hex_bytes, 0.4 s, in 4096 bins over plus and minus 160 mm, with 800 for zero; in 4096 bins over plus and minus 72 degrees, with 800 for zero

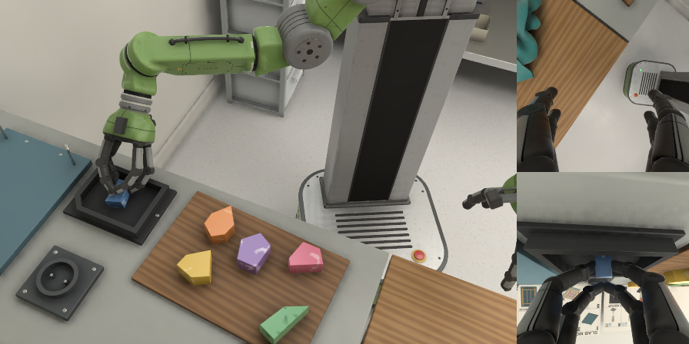R -271 807 598, -23 68 -69, 95 0 -31, 15, tips 18 -14 146, 18 17 145, -18 6 146, -18 -4 146. L 383 725 428, -16 99 -1, -16 -1 99, 126, tips 18 74 147, 18 -74 147, -18 -74 147, -18 74 147. Base. Camera 852, 0 79 62, 100 0 0

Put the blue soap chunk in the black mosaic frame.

81480280D800800800DC77FF72586280094388B8009628C48006948D3800800800800800800000800800800800800800800800800800800800800800800
